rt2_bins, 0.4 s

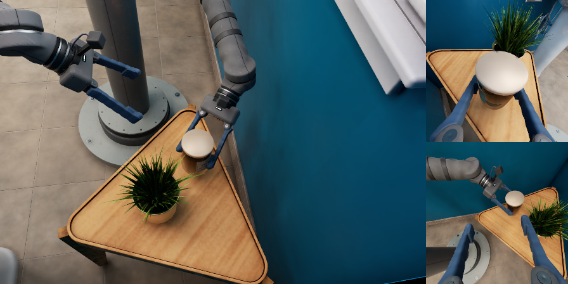R 435 -22 743, 15 68 -72, 98 -21 0, 114. L 550 98 578, 53 -65 -53, -77 -63 0, 79. Camera 906 -58 1317, -44 25 -86, 35 93 9

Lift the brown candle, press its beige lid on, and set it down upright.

0 126 123 133 128 128 128 20 168 145 103 128 129 177 113
